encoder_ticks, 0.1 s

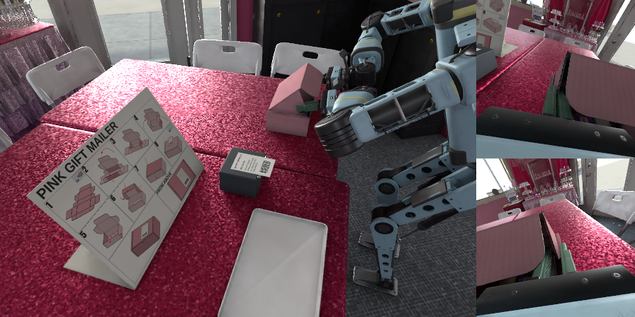R joints 85 34 -105 123 -25 -89 104, 500 -98 111, 97 8 -25, 7 -100 -4, 18. L joints 84 27 -105 122 -22 -107 104, 477 108 108, 95 14 -27, 15 -99 2, 2. Torso joints 412. Base. Camera 299 1027 669, 31 -69 -66, -91 -41 -1
3020,2432,851,3443,1759,1033,3226,18,3002,2356,851,3440,1803,826,3237,2,412,0,0,2048

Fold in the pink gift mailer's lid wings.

3018,2433,852,3447,1761,1032,3225,18,3001,2357,849,3437,1799,827,3237,0,412,0,0,2048
